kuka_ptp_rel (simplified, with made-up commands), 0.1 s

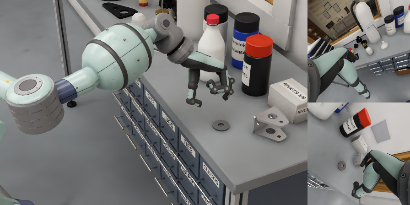R joints 52 89 -42 94 -127 74 -163, 474 -682 89, -15 -43 -89, 94 -33 0, 35, tips 15 12 110, 15 81 111, 7 44 74, -10 40 66. L joints 119 8 -80 101 -97 100 -88, 446 -78 240, 0 0 -100, -100 0 0, 96, tips 15 12 123, 21 -106 124, 4 -106 125, -13 -107 122. Torso joints 327. Camera -269 -1334 763, 54 63 -56, 75 -66 -2

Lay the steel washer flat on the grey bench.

R: PTP_REL {A1 0.00, A2 0.06, A3 -0.01, A4 0.06, A5 0.03, A6 -0.01, A7 0.03}
R: GRIP(34.7)
L: PTP_REL {A1 0.02, A2 0.02, A3 0.02, A4 0.05, A5 0.02, A6 0.02, A7 0.04}
